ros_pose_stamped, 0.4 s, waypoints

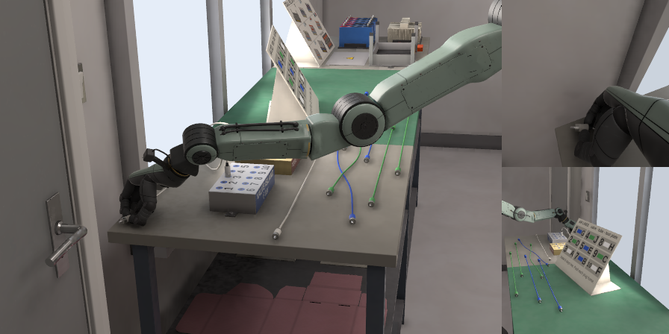R 905 269 -3, 34 34 -88, 71 -71 0, 4, tips 23 39 128, 25 70 129, 8 53 88, -13 48 79. Base. Camera 274 1637 673, 23 -91 -35, -97 -23 -4
pose: {position: {x: 0.9055, y: 0.2688, z: -0.0026}, orientation: {x: -0.895, y: -0.370, z: -0.231, w: 0.095}}
gripper: {position: 0.0037}
thumb: {thumb_x: 0.0230, thumb_y: 0.0387, thumb_z: 0.1277}
index: {index_x: 0.0246, index_y: 0.0704, index_z: 0.1294}
middle: {middle_x: 0.0078, middle_y: 0.0526, middle_z: 0.0883}
ring: {ring_x: -0.0134, ring_y: 0.0485, ring_z: 0.0788}
base: {forward: 0.0000, left: 0.0000, turn_left: 0.000}

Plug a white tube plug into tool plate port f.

pose: {position: {x: 0.9055, y: 0.2686, z: 0.0028}, orientation: {x: -0.895, y: -0.369, z: -0.232, w: 0.094}}
gripper: {position: 0.0000}
thumb: {thumb_x: 0.0233, thumb_y: 0.0484, thumb_z: 0.1248}
index: {index_x: 0.0256, index_y: 0.0608, index_z: 0.1265}
middle: {middle_x: 0.0078, middle_y: 0.0526, middle_z: 0.0817}
ring: {ring_x: -0.0133, ring_y: 0.0483, ring_z: 0.0735}
